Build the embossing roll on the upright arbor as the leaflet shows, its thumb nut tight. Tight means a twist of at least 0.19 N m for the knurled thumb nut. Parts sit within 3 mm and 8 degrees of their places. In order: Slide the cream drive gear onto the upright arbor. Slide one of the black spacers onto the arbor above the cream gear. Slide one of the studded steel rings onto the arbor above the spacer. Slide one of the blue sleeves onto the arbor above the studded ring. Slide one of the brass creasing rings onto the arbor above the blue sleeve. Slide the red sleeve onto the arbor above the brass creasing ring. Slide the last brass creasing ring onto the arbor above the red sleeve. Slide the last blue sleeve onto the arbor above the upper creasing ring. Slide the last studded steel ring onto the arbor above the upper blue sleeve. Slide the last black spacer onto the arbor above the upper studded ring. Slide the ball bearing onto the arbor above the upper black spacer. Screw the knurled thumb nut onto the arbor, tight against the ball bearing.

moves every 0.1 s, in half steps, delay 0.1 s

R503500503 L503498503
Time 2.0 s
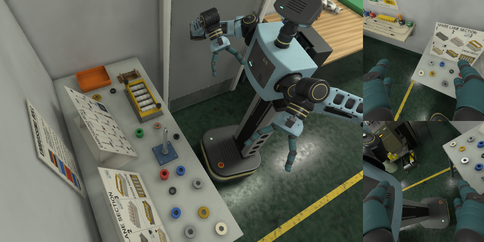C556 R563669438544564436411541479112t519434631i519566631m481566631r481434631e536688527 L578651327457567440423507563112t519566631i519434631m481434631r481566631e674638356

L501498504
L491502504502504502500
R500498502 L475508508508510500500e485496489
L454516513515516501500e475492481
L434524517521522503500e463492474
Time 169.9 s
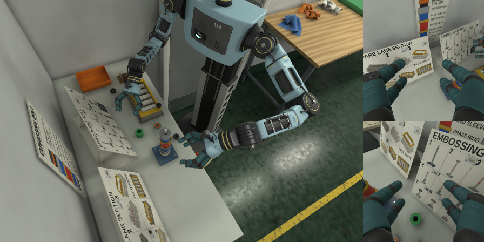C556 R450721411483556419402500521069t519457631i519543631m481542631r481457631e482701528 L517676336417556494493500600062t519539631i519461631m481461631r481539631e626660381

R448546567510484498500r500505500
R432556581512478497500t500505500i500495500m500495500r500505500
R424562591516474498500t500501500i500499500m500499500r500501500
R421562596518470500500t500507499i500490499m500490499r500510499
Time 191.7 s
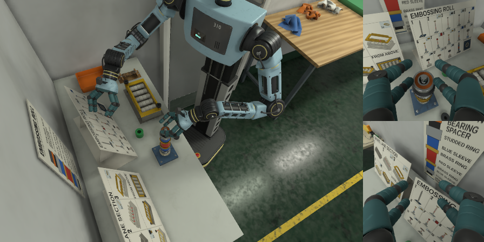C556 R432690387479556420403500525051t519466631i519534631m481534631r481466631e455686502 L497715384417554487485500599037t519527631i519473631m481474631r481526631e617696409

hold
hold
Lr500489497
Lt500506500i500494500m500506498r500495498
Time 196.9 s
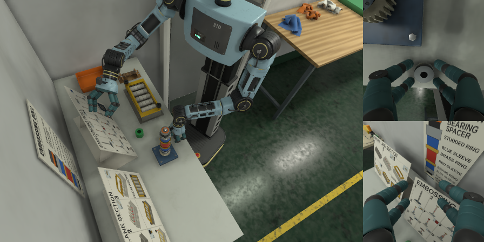C556 R431690387479556420403500525051t519466631i519534631m481534631r481466631e455686502 L514778410500600500448500586034t519525631i519475631m481475631r481525631e587705423

Lt500490500m500505500r500490500
Lt500495500i500506500m500505500
Lt500495500i500505500m500505500r500496500
Lt500497500i500505500m500505500r500497500
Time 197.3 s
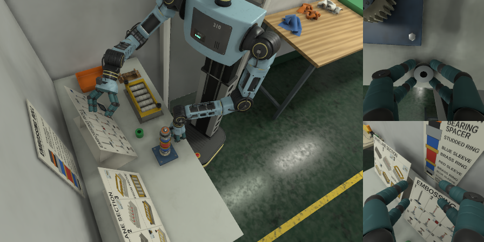C556 R431690387479556420403500525051t519466631i519534631m481534631r481466631e455686502 L514778410500600500448500586021t519518631i519481631m481481631r481517631e587705423

Lt500498499i500503499m500502499
Lt500494497i500510496m500509496r500489496
Lt500494497i500510496m500509496
Lt500494498m500509497
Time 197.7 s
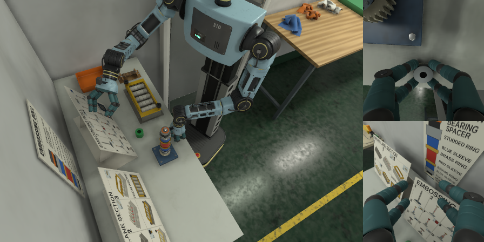C556 R431690387479556420403500525051t519466631i519534631m481534631r481466631e455686502 L514778410500600500448500586014t519515630i519485630m481485630r481514630e587705423

Lt500493498i500511496m500511496r500489496
Lt500491497i500514494m500514495r500487495
hold
L502494500t500493497m500512495r500488495
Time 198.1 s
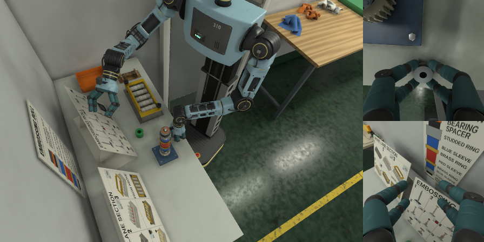C556 R431690387479556420403500525051t519466631i519534631m481534631r481466631e455686502 L514778410500600500448500586012t519514630i519485630m481486630r481513630e587705423

L504474501i500512495r500489495
L509448502500502500500m500510496r500489496
L515418503t499494498i500511496
L521398501500504500500t499492497i500514494m500512495r500487494
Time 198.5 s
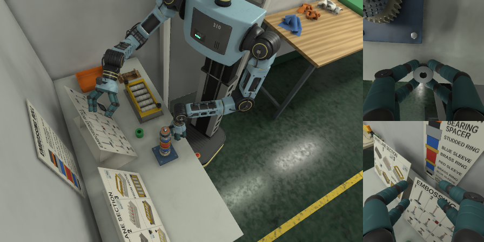C556 R431690387479556420403500525051t519466631i519534631m481534631r481466631e455686502 L515770410499600500449500586012t519514629i519485630m481486630r481513630e590705422

L520384497500504498500t499491497i500516494m500515494r500485493
L519378494500506498500t500489496i500518492m500517493r500483492e509494477
L516378488502506498500m500516493e498492472
L511378483502506498500i500516493r500484493
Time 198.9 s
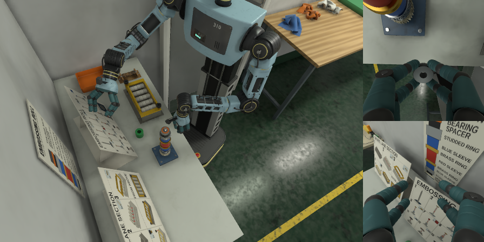C556 R431690387479556420403500525051t519466631i519534631m481534631r481466631e455686502 L518749409499600499452500588012t519514630i519486630m481486629r481512630e593704419

L505378476502508498500t499491496m500514494r500485493
L498380472500508498500i500515493e471468416
L488382466500508498500t499492497i500514494m500513495r500486494e468438368
L480388455502506498500e464412350
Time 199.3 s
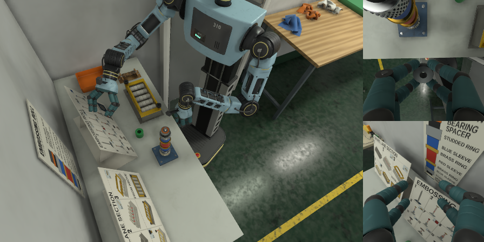C556 R431690387479556420403500525051t519466631i519534631m481534631r481466631e455686502 L517728405499600499456500590012t519514629i519486630m481486630r481512630e589699407

L467396444502506498500m500514494e453408375
L453408437e443410404
L438428434502504500500e440412426
L430448434e441410440
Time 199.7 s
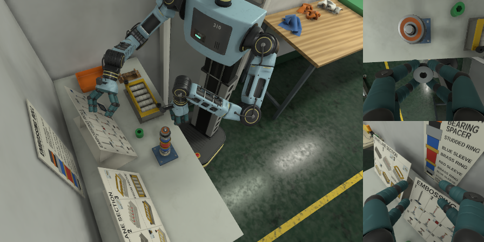C556 R431690387479556420403500525051t519466631i519534631m481534631r481466631e455686502 L509711394500600499458501591012t519514630i519486630m481486630r481512630e580683387

L436474443e451424456
L449494454e463444472
L469502474e478468486
hold
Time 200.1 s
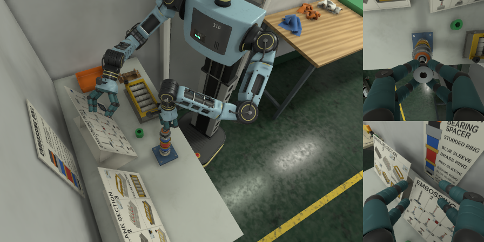C556 R431690387479556420403500525051t519466631i519534631m481534631r481466631e455687502 L499709385501600500459500591012t519514630i519486630m481486630r481512630e573672381

hold
L502498502
hold
L502500500
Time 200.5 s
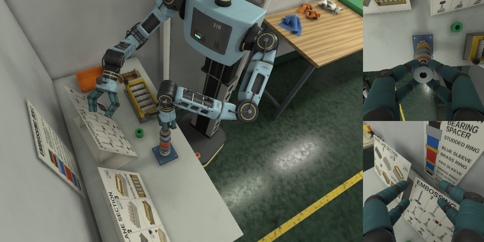C556 R431690387479556420403500525051t519466631i519534631m481534631r481466631e455686502 L498709384500600500459500591012t519514630i519486630m481486630r481512630e573672381

L500504500
L500508500e499494496
L500510502e501490494
L502512502e500488492
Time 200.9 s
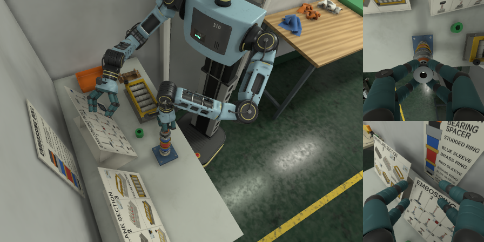C556 R431690387479556420403500525051t519466631i519534631m481534631r481466631e455686502 L498710384500600500459500591012t519514630i519486630m481486630r481512630e573671381

L502512502
L502512502
L502512502
L502512502
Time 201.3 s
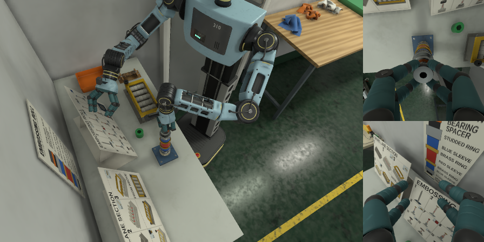C556 R431690387479556420403500525051t519466631i519534631m481534631r481466631e455687502 L498713384500600500459500591012t519514630i519486630m481486630r481512630e574671380

hold
hold
hold
L502502500498548500500t499492497i501513495m501513495r501487494
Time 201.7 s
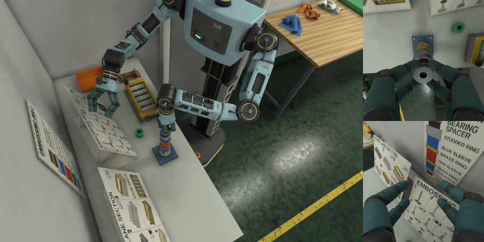C556 R431690387479556420403500525051t519466631i519534631m481534631r481466631e455687502 L498713384500600500459500591012t519514630i519486630m481486630r481512630e574671380

L502500500498594498500t499493497i501512495m501512495r501488494
L502500500498626498500t499493498i501511496m501511496r501488495
L502500500500634498500t499494498i501511496m501510496r501488495
L502500502500634500500t499493498i501511496m501511496r501488495e501474487
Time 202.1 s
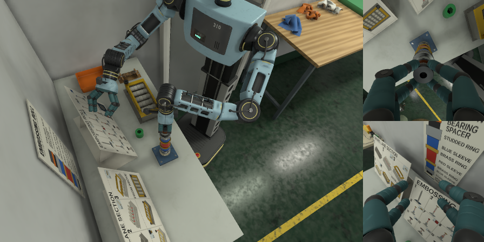C556 R431690387479556420403500525051t519466631i519534631m481534631r481466631e455687502 L498713384500600499523500597012t519514630i519486630m481486630r481513629e574668379

L502500502500634500500
L502500502498634500500i501511496m501510496r501489496
L502500502498636500500t500494498i501510496m501510496r501489496
L502500502498636500500i501510496m501509496r501490496
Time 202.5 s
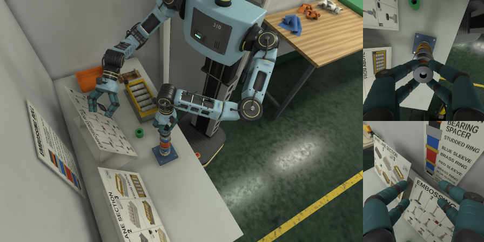C556 R431690387479556420403500525051t519466631i519534631m481534631r481466631e455686502 L498713384500600499588501548012t519514630i519486630m481486630r481513630e574664377

L502502502500634498500t500495498i501510496m501509496r501490496
L500500502500634498500i501509496m501509496r501491496e496478493
L500500502498634498500i501509496m501509496r501491496
L502500502498636500500i501510496m501510496r501490495
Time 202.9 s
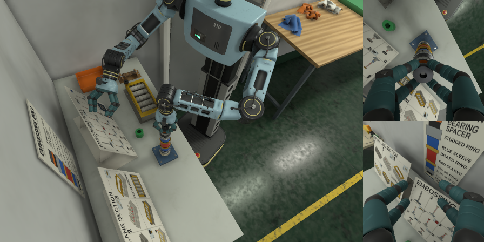C556 R431690387479556420403500525051t519466631i519534631m481534631r481466631e455686502 L498714384500600500594500467013t519514630i519485630m481486629r481513630e574660375

L502500502498636500500t499494498i501512496m501511496r501488495
L502500502498636500500t499493497i501513495m501512495r501486494
L502500502498634500500t499492497i501514495m501513495r501486494
L502500502498634500500i501513495m501513495r501486494e495482495
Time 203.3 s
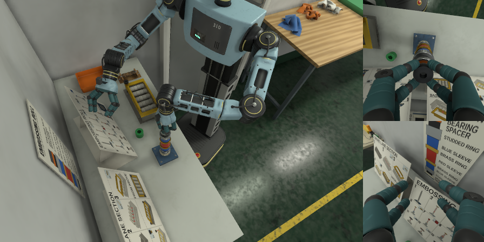C556 R431690387479556420403500525051t519466631i519534631m481534631r481466631e455686502 L498714384499600500538500407012t519514629i519486630m481486629r481513629e574658374

L502500502498634498500i501514494m501513494r501486494
L502500502498634498500i501513495m501513495r501486494
L502500502498634500500
L502500502498636500500
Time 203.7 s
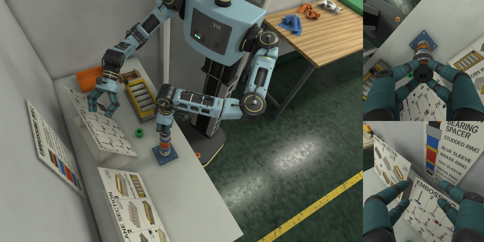C556 R431690387479556420403500525051t519466631i519534631m481534631r481466631e455687502 L498714384500600500457500410012t519514629i519486630m481486629r481513629e574655374

L504500501498636500500
L504500501498636500500e497484497
L504500501498626500500
L504500501500588500500
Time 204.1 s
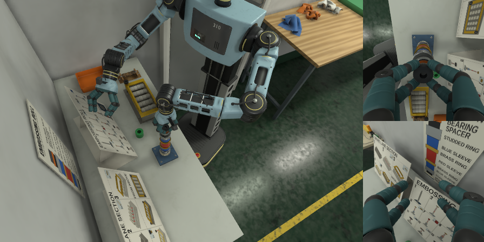C556 R431690387479556420403500525051t519466631i519534631m481534631r481466631e455687502 L498714384500600500404500471012t519514630i519486630m481486629r481513629e574653373

L504500501500544500500
Li501513495m501512495r501487494
hold
Lt499493497i501512495m501512495r501487494
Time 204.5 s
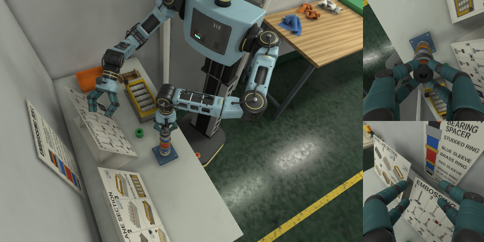C556 R431690387479556420403500525051t519466631i519534631m481534631r481466631e455687502 L498714384500600500400500491012t519514630i519486630m481486629r481513629e574652373

Lt500495498i501509496m501509496r501490496
L502498502500494500500t500498500i500503499m500503499r500497499
L502496500500492500500t500501500i500499500m500499500r500501500
L502496500500490500500t500503500i500497500m500497500r500503500
L502496502500480500500t500504500i500496500m500496500r500504500
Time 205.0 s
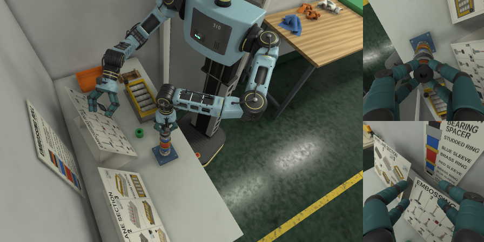C556 R431690387479556420403500525051t519466631i519534631m481534631r481466631e455687502 L498714384500600500401500488015t519516630i519485630m481485630r481514630e573652373

L502498502500444500500
L502498502500402502500t500501500
L502500502500374502500
L502500502502364500500i500499500r500502500e497506503
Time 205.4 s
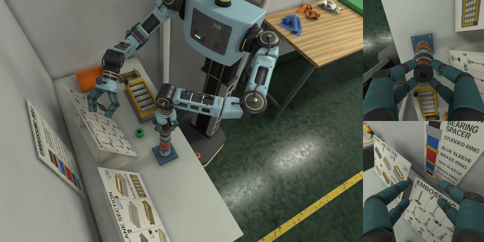C556 R431690387479556420403500525051t519466631i519534631m481534631r481466631e455687502 L498713384500600500414500450022t519519630i519481630m481481630r481518630e574654373

L502500502502360500500t500502501i500498501m500498501r500503501
L502500502502360500500i500498501
L502498502500360500500t500502501i500497501m500497501r500503501
L502498500500362500500t500502500
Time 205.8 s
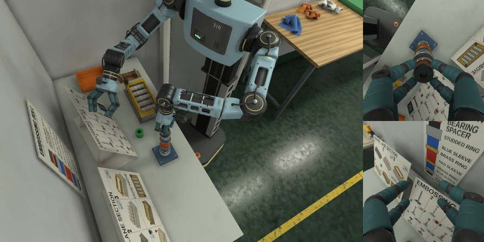C556 R431690387479556420403500525051t519466631i519534631m481534631r481466631e455687502 L498713384500600500482500402025t519521631i519480631m481480630r481520631e574656374

L502498502500362502500
L500500502502360502500
L502500502502360502500r500501500
L502500502502360500500e497512505
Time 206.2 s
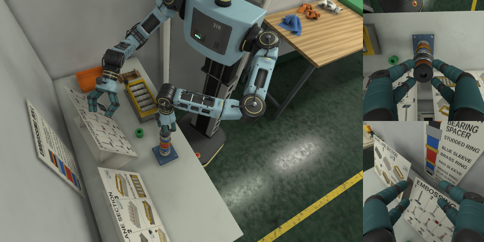C556 R431690387479556420403500525051t519466631i519534631m481534631r481466631e455686502 L498713384500600500564500423028t519522631i519478631m481478631r481522631e574659375

L502498502500362500500
L502498502500362500500
L502500502502360502500
L502500502502360502500
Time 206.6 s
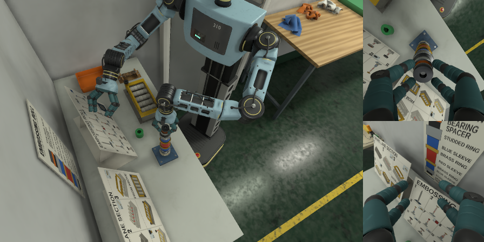C556 R431690387479556420403500525051t519466631i519534631m481534631r481466631e455687502 L498713384500600499600500498028t519522631i519478631m481478631r481522631e574662376

L502500502502360502500
L502498502500362500500e496516509
L502498502500362500500
L500500502500360500500
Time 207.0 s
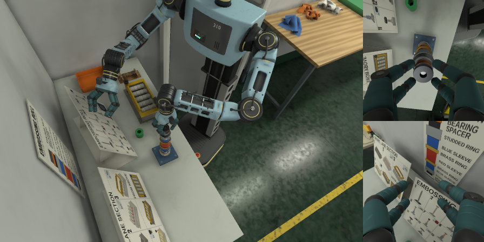C556 R431690387479556420403500525051t519466631i519534631m481534631r481466631e455686502 L498713384500600500566500575028t519522631i519478631m481478631r481522631e574665378

L500500502500360502500
L502500502500360502500e496520511
L502498502500362500500
L502498502502362500500
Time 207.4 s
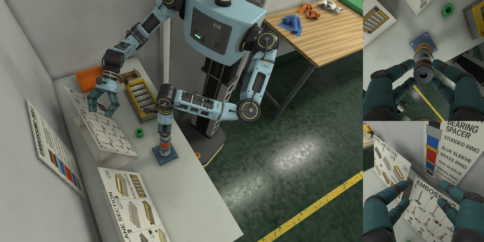C556 R431690387479556420403500525051t519466631i519534631m481534631r481466631e455686502 L498713384500600500485500599028t519522631i519478631m481478631r481522631e574669380

L502500502502360500500
L502500502500368500500
L502500502500408500500
hold
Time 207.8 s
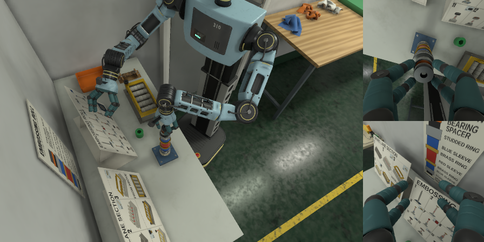C556 R431690387479556420403500525051t519466631i519534631m481534631r481466631e455686502 L498713384500600500417500555028t519522631i519478631m481478631r481522631e573674383

hold
hold
hold
L502498502498504500500t500496500i500505500m500504500r500495500
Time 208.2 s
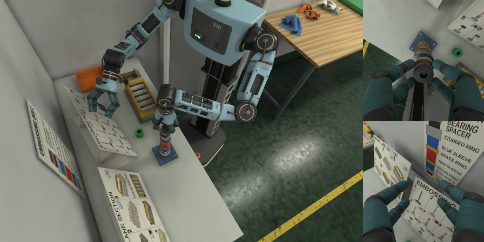C556 R431690387479556420403500525051t519466631i519534631m481534631r481466631e455686502 L498713384500600500411500546028t519522631i519478631m481478631r481522631e573675383

L502498502498508500500
L502498502500510500500t500496500m500504500
L502500502500512500500i500501500m500502500
L502500502500512500500t500494498i500509497m500509497r500491497e499492494
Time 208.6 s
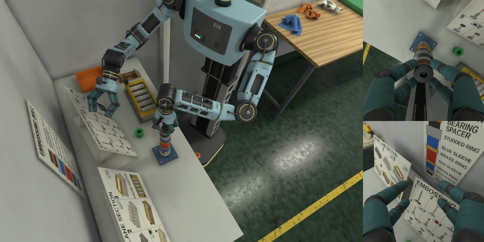C556 R431690387479556420403500525051t519466631i519534631m481534631r481466631e455686502 L498713384500600500414500550019t519518631i519483631m481482631r481518631e573674383

L502500502500518500500t500498500i500502500m500502500r500498500
L502498500500554500500t500494498i500510497m500509497r500490497
L502498502500596500500t500490496i500517493m500516494r500483493
L502498502498624500500t500488495i500520491m500518492r500480491
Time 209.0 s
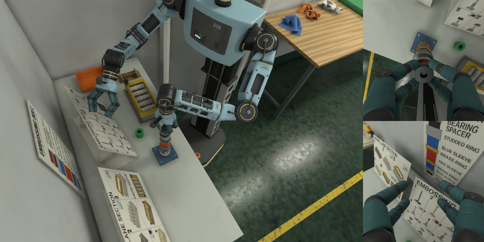C556 R431690387479556420403500525051t519466631i519534631m481534631r481466631e455687502 L498714384500600500433500574012t519514630i519486630m481486630r481515630e573672381

L502498502498634500500t499491496i500517492m500515493r500483492
L502498502498638500500t499493498i500515494m500512495r500485494e502470483
L502498502500638500500t499495498i500513494m500510495r500487494
L502498502500638500500i500512495m500510496r500488495
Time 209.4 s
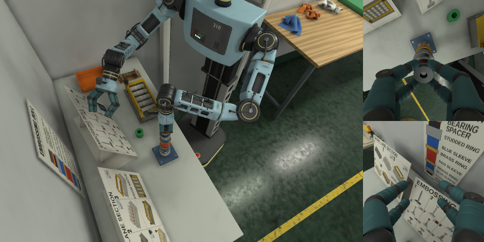C556 R431690387479556420403500525051t519466631i519534631m481534631r481466631e455686502 L498714384500600499511501599011t519514629i519486630m481487630r481514630e574668379

L502498502500638500500t500495498m500509496r500489495
L502498502498638500500i500511496r500489496
L502498502498638500500i500512495
L502498502498636500500m500510496r500488495e498476490
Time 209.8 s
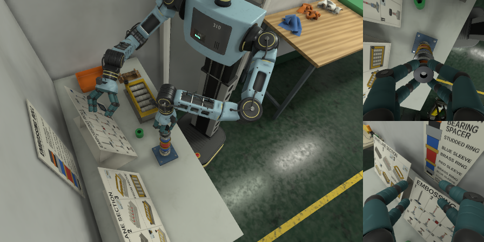C556 R431690387479556420403500525051t519466631i519534631m481534631r481466631e455686502 L498714384500600499582501557012t519514629i519486630m481487630r481514630e574664377

L502498502500636498500
L502498502500636498500
L502498502498638498500
L502498502498638500500
